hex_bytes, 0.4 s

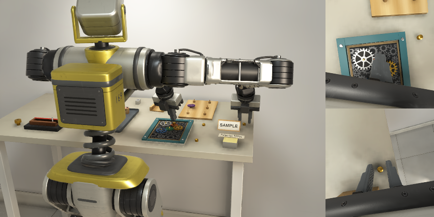R 321 563 1349, 10 92 37, 96 0 -26, 27. L 26 538 1342, 23 91 35, 84 0 -55, 0. Base. Camera 1387, -1 35 94, 100 3 0

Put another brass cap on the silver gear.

7DD80785B8017F7803FF395450B64581E7EA7B9A2E800800800
